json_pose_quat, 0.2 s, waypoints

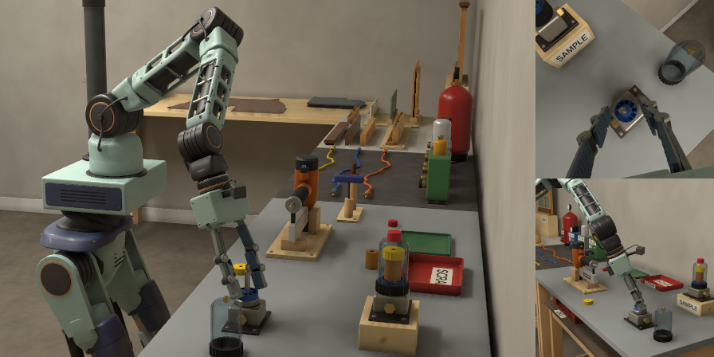R 483 -429 80, 38 -19 -90, -45 -89 0, 56. Camera 877 -1858 636, -23 94 -23, 97 24 1
{"arm": {"position": [0.483, -0.429, 0.080], "rotation": [0.049, 0.949, -0.225, 0.213], "gripper": 0.056}}

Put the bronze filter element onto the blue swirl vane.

{"arm": {"position": [0.483, -0.429, 0.083], "rotation": [0.048, 0.950, -0.225, 0.213]}}
